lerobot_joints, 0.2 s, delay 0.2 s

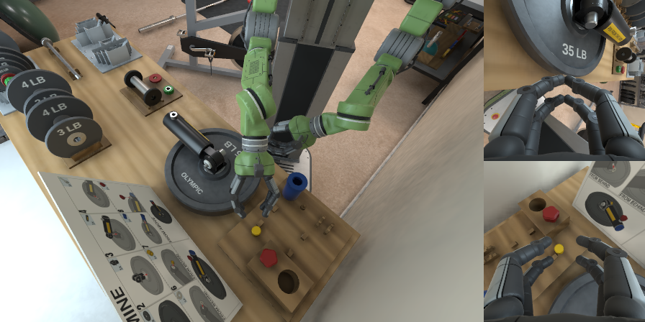R joints -4 -33 54 77 24 -65 98, 558 -136 107, 67 15 -73, 22 -98 0, 37, tips 18 -27 147, 18 26 147, -18 27 147, -18 -27 147. L joints -28 -36 52 76 69 -91 112, 315 -109 73, -8 -69 -72, -45 -62 64, 0, tips 18 6 146, 18 -7 146, -18 -6 147, -18 6 147. Torso joints 792. Base. Camera 772 -169 653, -54 -3 -84, -16 98 7
{"right_j1.pos": -4.4, "right_j2.pos": -32.7, "right_j3.pos": 53.8, "right_j4.pos": 76.8, "right_j5.pos": 24.5, "right_j6.pos": -64.6, "right_j7.pos": 97.7, "right_grip.pos": 29, "right_thumb_x.pos": 18.3, "right_thumb_y.pos": -26.7, "right_thumb_z.pos": 146.7, "right_index_x.pos": 18.4, "right_index_y.pos": 26.3, "right_index_z.pos": 146.7, "right_middle_x.pos": -18.4, "right_middle_y.pos": 26.7, "right_middle_z.pos": 146.7, "right_ring_x.pos": -18.4, "right_ring_y.pos": -27.0, "right_ring_z.pos": 146.6, "left_j1.pos": -27.8, "left_j2.pos": -36.4, "left_j3.pos": 52.3, "left_j4.pos": 75.7, "left_j5.pos": 68.6, "left_j6.pos": -91.4, "left_j7.pos": 111.9, "left_grip.pos": 0, "left_thumb_x.pos": 18.1, "left_thumb_y.pos": 6.2, "left_thumb_z.pos": 146.0, "left_index_x.pos": 18.4, "left_index_y.pos": -6.6, "left_index_z.pos": 146.1, "left_middle_x.pos": -18.4, "left_middle_y.pos": -6.1, "left_middle_z.pos": 146.8, "left_ring_x.pos": -18.4, "left_ring_y.pos": 6.0, "left_ring_z.pos": 146.8, "t1.pos": 792.0, "forward.pos": 0.0, "left.pos": 0.0, "turn_left.pos": 0.0}

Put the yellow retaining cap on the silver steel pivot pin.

{"right_j1.pos": -2.8, "right_j2.pos": -31.1, "right_j3.pos": 42.9, "right_j4.pos": 77.1, "right_j5.pos": 31.9, "right_j6.pos": -40.7, "right_j7.pos": 74.5, "right_grip.pos": 30, "right_thumb_x.pos": 18.2, "right_thumb_y.pos": -26.8, "right_thumb_z.pos": 146.8, "right_index_x.pos": 18.4, "right_index_y.pos": 26.7, "right_index_z.pos": 146.8, "right_middle_x.pos": -18.4, "right_middle_y.pos": 27.1, "right_middle_z.pos": 146.9, "right_ring_x.pos": -18.4, "right_ring_y.pos": -27.4, "right_ring_z.pos": 146.7, "left_j1.pos": -27.8, "left_j2.pos": -36.4, "left_j3.pos": 52.3, "left_j4.pos": 75.6, "left_j5.pos": 68.6, "left_j6.pos": -91.3, "left_j7.pos": 111.9, "left_grip.pos": 0, "left_thumb_x.pos": 18.1, "left_thumb_y.pos": 3.3, "left_thumb_z.pos": 144.7, "left_index_x.pos": 18.4, "left_index_y.pos": -2.3, "left_index_z.pos": 144.6, "left_middle_x.pos": -18.4, "left_middle_y.pos": -1.2, "left_middle_z.pos": 144.7, "left_ring_x.pos": -18.4, "left_ring_y.pos": 1.0, "left_ring_z.pos": 144.8, "t1.pos": 792.0, "forward.pos": 0.0, "left.pos": 0.3, "turn_left.pos": 0.0}
